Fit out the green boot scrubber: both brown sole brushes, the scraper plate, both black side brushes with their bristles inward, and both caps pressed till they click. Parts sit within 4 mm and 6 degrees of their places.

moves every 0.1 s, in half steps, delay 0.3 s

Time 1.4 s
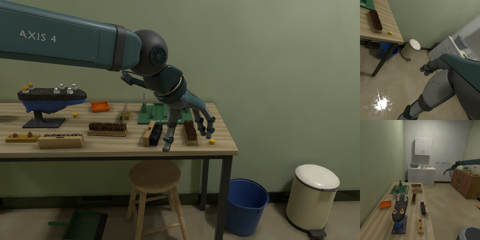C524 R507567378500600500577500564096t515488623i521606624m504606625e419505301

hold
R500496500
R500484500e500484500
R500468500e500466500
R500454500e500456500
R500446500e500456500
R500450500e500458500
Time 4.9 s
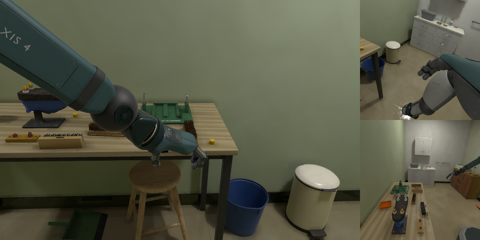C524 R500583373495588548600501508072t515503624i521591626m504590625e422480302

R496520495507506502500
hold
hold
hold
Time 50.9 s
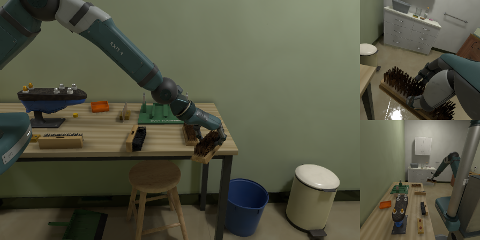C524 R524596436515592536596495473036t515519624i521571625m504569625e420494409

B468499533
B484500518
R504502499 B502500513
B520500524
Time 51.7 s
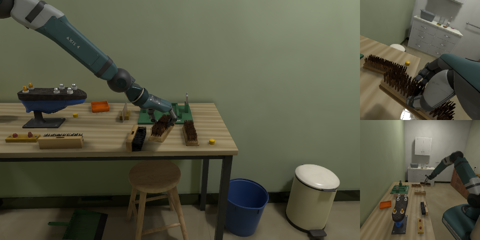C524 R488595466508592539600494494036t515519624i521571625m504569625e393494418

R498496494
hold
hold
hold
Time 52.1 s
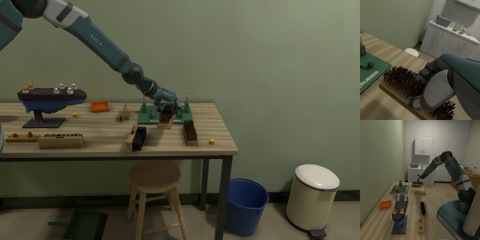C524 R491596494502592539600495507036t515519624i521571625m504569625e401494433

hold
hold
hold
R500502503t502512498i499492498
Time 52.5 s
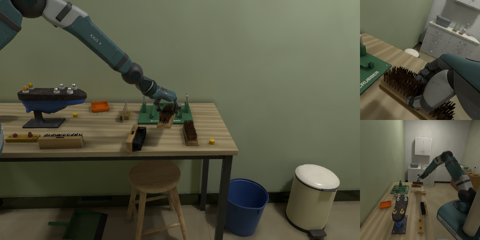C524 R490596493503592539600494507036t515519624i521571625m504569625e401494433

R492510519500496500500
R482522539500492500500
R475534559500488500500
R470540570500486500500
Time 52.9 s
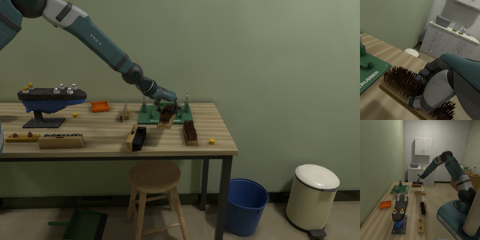C524 R490596493503592539600494507036t515519624i521571625m504569625e402494433

R467544575500486500500
R469542571500488500500
R475532556500490500500
R482520539500492500500
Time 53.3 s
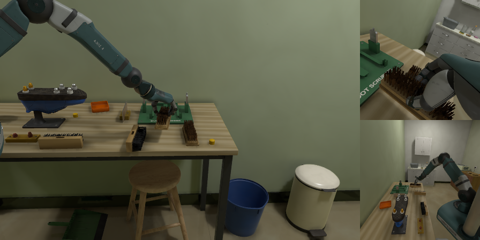C524 R486602504500592539599494514036t515519625i521571625m504569625e403499439

R488510521
hold
hold
hold
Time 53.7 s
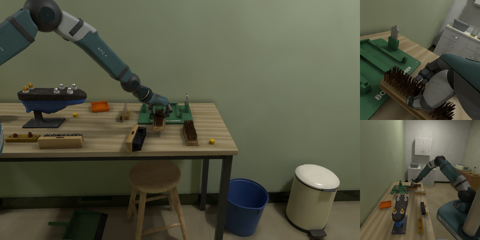C524 R480610516496592538597495522036t516519625i521571625m504569625e404504446

hold
R500512503498498501500
R500522507497496500500
R502518516
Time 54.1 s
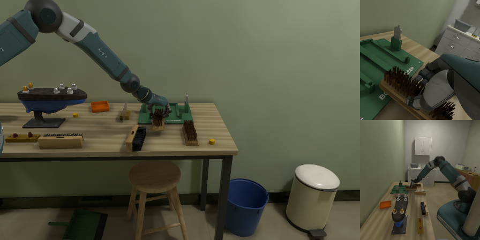C524 R480610517496592539597495522036t516519625i521571625m504569625e403505446

R501506524500496500500
R499500528500496500500
R500500527500496500500
R500500517
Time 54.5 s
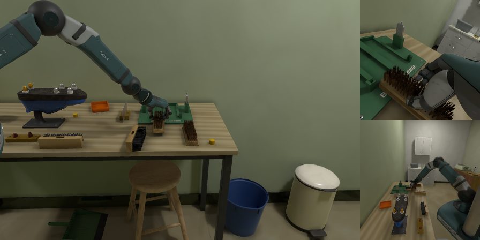C524 R480613519496593537597495524036t516519625i521571625m504569625e405508448

hold
hold
hold
hold
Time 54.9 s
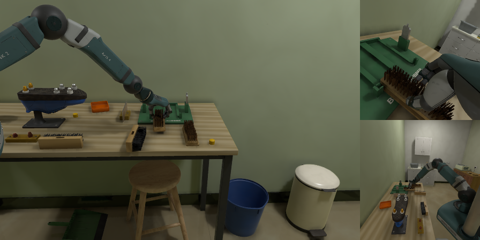C524 R480614524495593537596495527036t516519625i521571625m504569625e405510450

R497500522507502500500
R495502546514506502500
R494504562514504502500
R493502568514502502500
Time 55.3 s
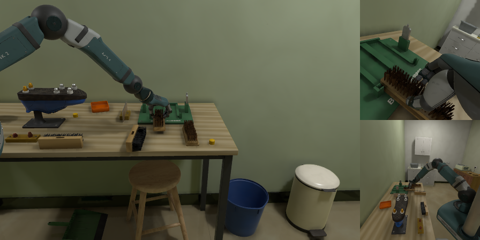C524 R480613524495593538596495526036t516519625i521571625m504569625e405510450

R494500572511500502500
R493500578508498501500
R495500579507496502500
R495498576506496501500
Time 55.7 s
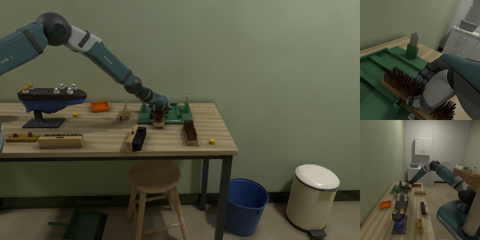C524 R478614538494588547597494523036t516519625i521571625m504569625e404515455

R497500565506498501500
R496500551506498501500t500512498i500492499
R496500538
R497498530504498499500
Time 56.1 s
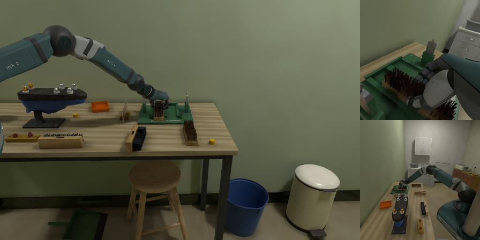C524 R477614554492586550596494526036t516519625i521571625m504569625e404525461

R497498520
hold
hold
R498500501t500509499i500494499m500498500
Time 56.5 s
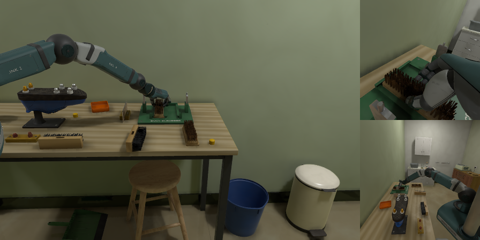C524 R477614562491585553596494527036t516519625i521571626m504569625e404532465

Rt500503500i500498500m500499500
Rt500499500i500501500m500501500
Rt500497500i500503500m500503500
Rt500495500i500505500m500505500
Rt500495499i500507499m500509500
R500500500t500499499i500504499m500507500
Rt500501500i500502500
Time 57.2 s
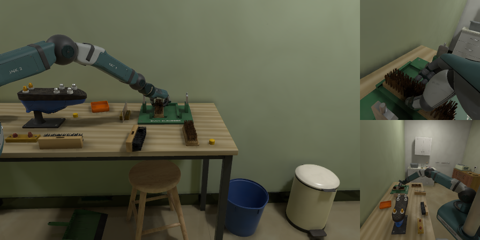C524 R477614562491584553596493527039t516517625i521573626m504570625e403532465

hold
hold
R500482500i500499500
R500462500
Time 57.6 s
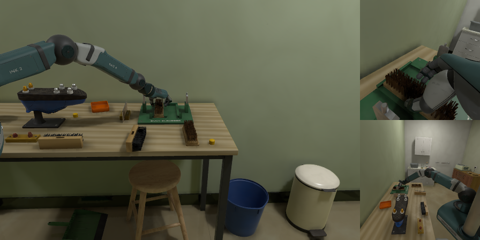C524 R477614563491584553596493527049t516514624i521579626m504578625e403532465

R498444497
R494436492t500497500i500504500m500504500
R486430481
R476430468
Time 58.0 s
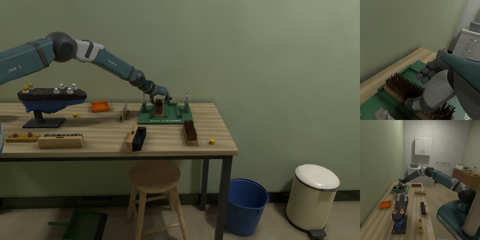C524 R477609563491584553596493527049t516515625i521578626m504578625e403530465

R463450455
R459474448
R463492455498500501500
R473498468
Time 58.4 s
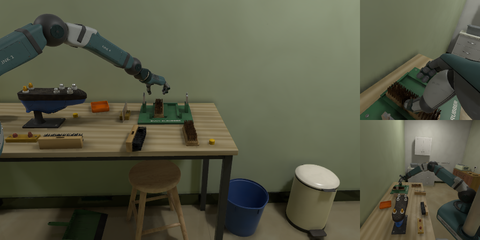C524 R473594558491584553596493526055t515512625i521582626m504582625e400517461

R484500485
R495500496
hold
hold
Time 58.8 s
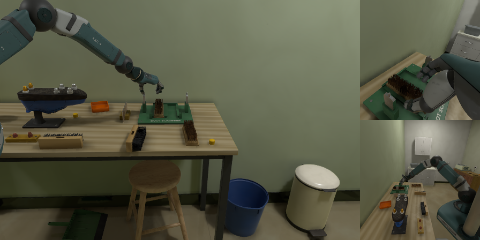C524 R466593549491584553596493526055t515512625i521582626m504582625e395505455

B500500499
B503500492
B507500479
B513500461
R503502498 B518499445
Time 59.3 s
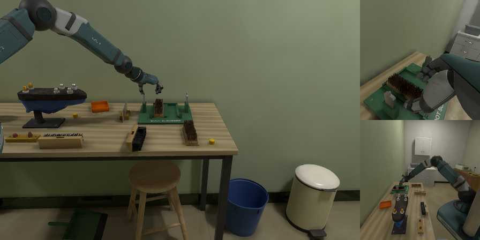C524 R466593549491585553596494526055t515512625i521582626m504582625e395504455

R503500498 B522499432
B524498423
R502500499 B525498418
B525497417
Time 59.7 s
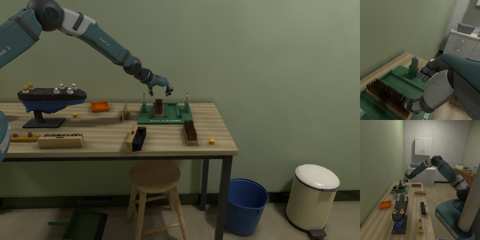C524 R482593540496585553598494518055t515512625i521582626m504582625e404504452

B525497421
B523498429
B520498441
R498498501 B515498453
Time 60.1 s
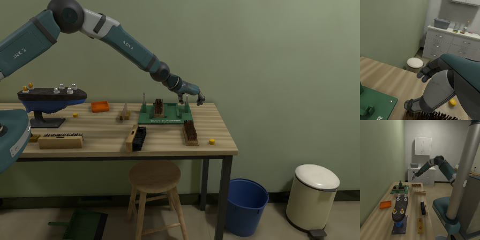C524 R519593510507585553600494497055t515512625i521582626m504582625e423504441

B510498470
R498498501 B504499488
R495498504
hold
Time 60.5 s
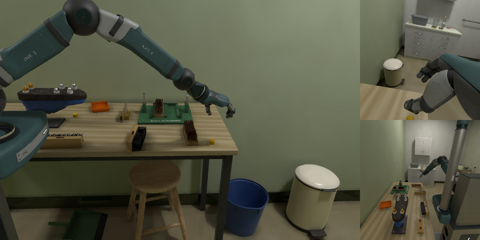C524 R544593480516585551598494480055t515512625i521582626m504582625e437504429

hold
hold
hold
hold
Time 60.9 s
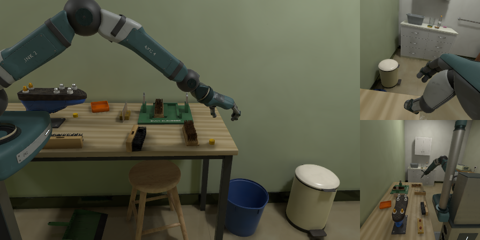C524 R546593477517585551597494478055t515512625i521582626m504582625e439504427

hold
R482508513496494501500 B500500500
R462516529491486502500
R444522542487480502500
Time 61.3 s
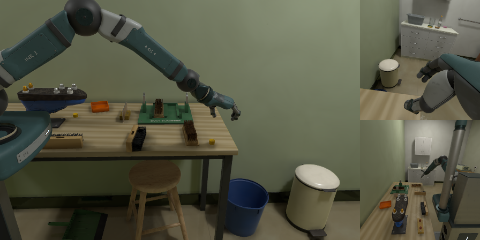C524 R546593477517585551597494478055t515512625i521582626m504582625e439504428

R433528548482476503500
R427532553481472504500
R428530554482472503500
R431528552484472502500
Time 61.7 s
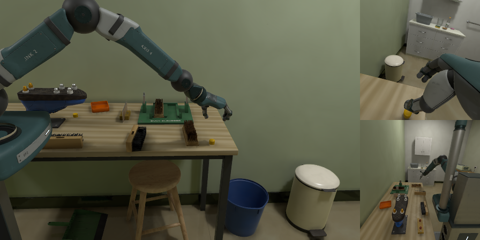C524 R537596483511588546599494489055t515512625i521582626m504582625e437503430

R436526548484474502500
R450520540488480501500
R463516528491486502500
R481508514496492501500
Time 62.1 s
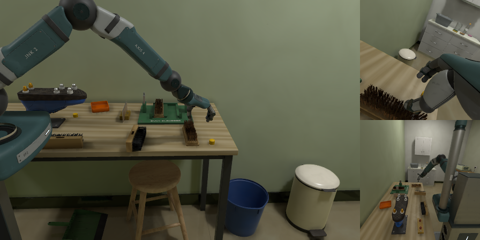C524 R522603493501594534599495510055t515512625i521582626m504582625e433501435

hold
hold
R498500501
R498502501
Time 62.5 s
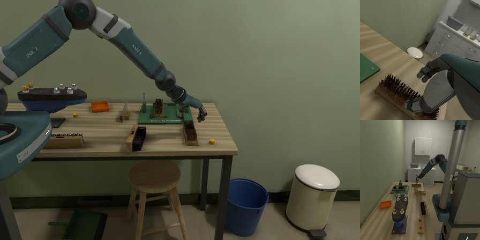C524 R515606498498596529598496519055t515512625i521582626m504582625e431501438

R498518501
R500534500498498501500
R500540500
R500536500
R499530498
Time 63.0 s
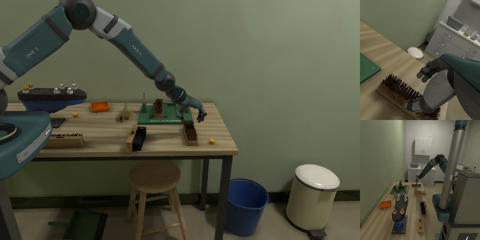C524 R515609498497596529598497519055t515512625i521582626m504582625e432503439

R499526498
R500516500
hold
hold
